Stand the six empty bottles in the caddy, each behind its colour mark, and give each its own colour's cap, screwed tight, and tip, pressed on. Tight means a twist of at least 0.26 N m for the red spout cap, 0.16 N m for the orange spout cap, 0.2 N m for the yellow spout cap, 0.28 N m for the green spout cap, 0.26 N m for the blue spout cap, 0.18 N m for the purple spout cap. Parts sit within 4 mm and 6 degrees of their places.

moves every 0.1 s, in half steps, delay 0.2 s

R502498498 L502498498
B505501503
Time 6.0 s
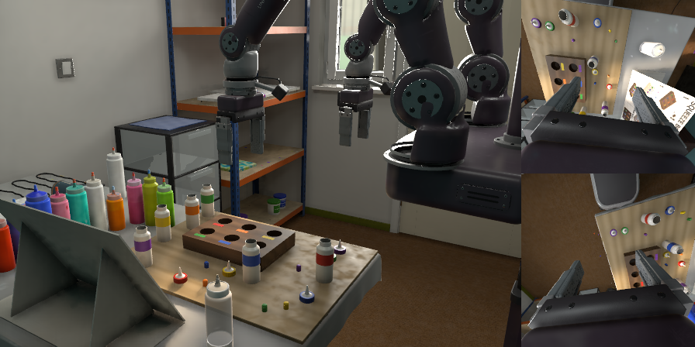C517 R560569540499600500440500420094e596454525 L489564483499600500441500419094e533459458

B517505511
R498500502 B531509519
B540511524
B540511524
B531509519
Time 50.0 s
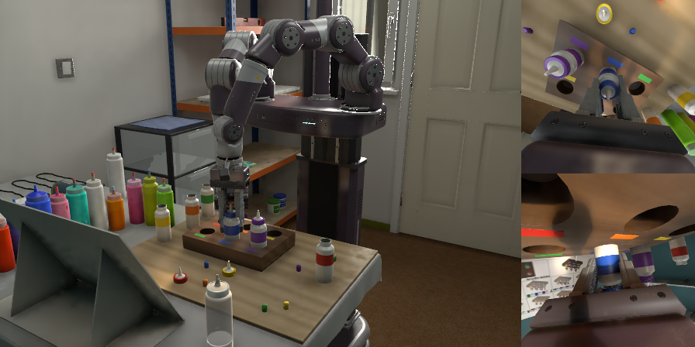C517 R479629537503554416600500504039e475530577 L479619538500600500407500536033e514505558

L502502502500526500500
hold
hold
L502502502500500500514
L502502502500500500510
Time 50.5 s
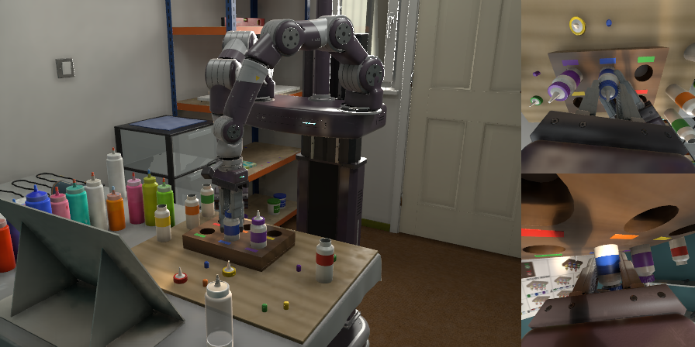C517 R479629537503554416600500504039e475530577 L479619538500600500429500571033e514505558

hold
hold
L502498500500474500500
L502496500500428500500
L502496500500396500500
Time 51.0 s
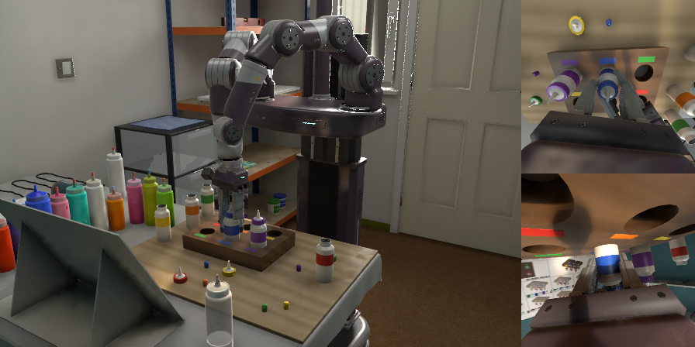C517 R479629537503555416600500504039e475530577 L479619538500600500428500569043e514505558

L502498500500386500500
L500498500498386500500
L500498502498386500500
L502498502498384500500
L502498500500384500500
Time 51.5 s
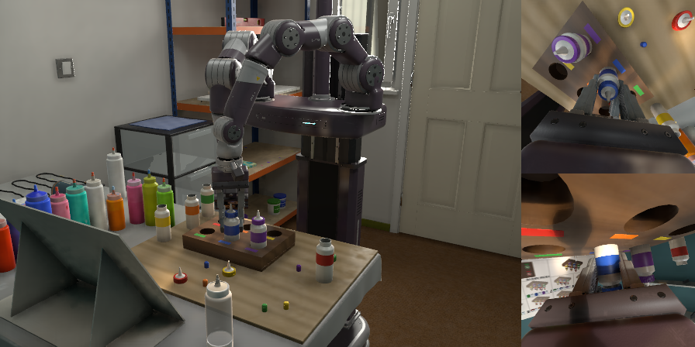C517 R479629537503555416600500504039e475530577 L479619537500600500402500478043e514505558

L502498500500386500500
L502498502500386500500
L502498502500386500500
L502500500498386500500
L500500500498384500500
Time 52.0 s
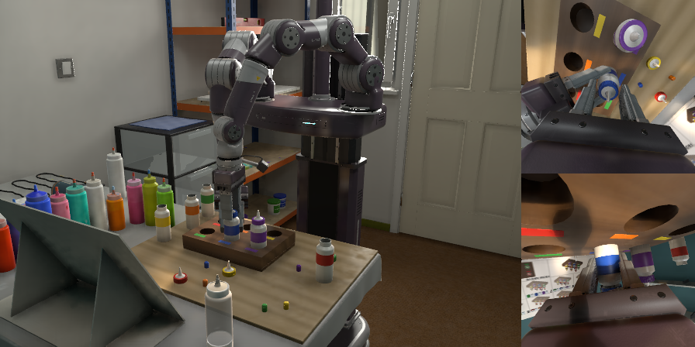C517 R479629537503554416600500504039e475530577 L479619538500600500474500403043e514505558

L500498502500384500500
L502498502500386500500
L502498500500386500500
L502498500500384500500
L502498500500386500500
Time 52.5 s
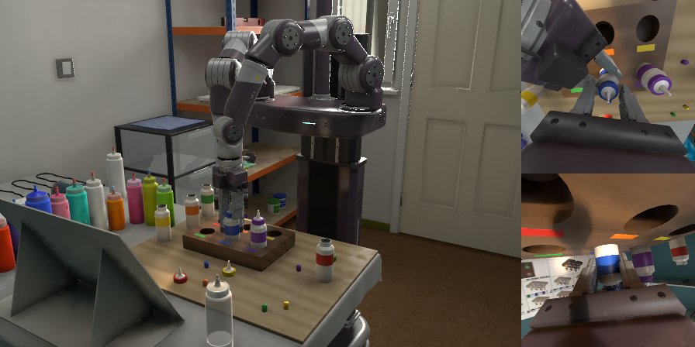C517 R479629537503554416600500504039e475530577 L479619538500600500574500433043e514505558

L502498502500386500500
L502498502498386500500
L502498502498412500479
L502498502500458500500
hold
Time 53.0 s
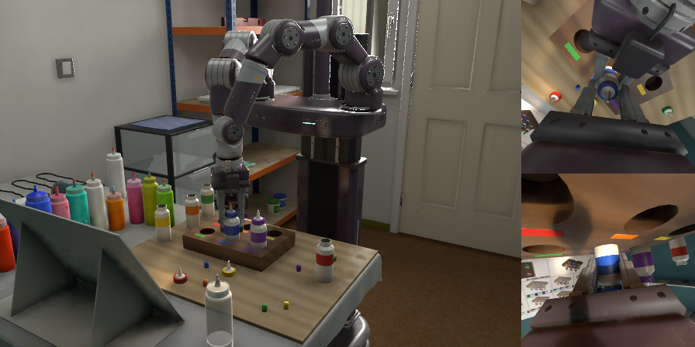C517 R479629537503554416600500504039e475530577 L479619538500600500595500532043e514505558

hold
L502500500500526500500
L502500500500572500500
L502500500500604500500
L502500500502614500500
